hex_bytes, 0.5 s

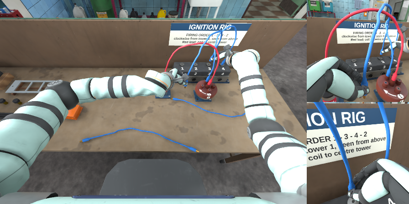R 334 437 575, -56 68 48, 65 0 76, 7, tips 11 28 104, 18 49 106, 3 47 105. L 134 394 358, 74 67 7, 10 0 -99, 7, tips 15 -28 105, 16 -49 106, 4 -46 105. Base. Head 0 52. Camera 587, 0 84 54, 100 0 0

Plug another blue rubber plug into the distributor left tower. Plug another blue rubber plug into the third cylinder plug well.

801806801800800800FFF8008008008008008008008008007EE7FC7F8800800800FFF7E28048028008008007FF7F37F9800800800800800
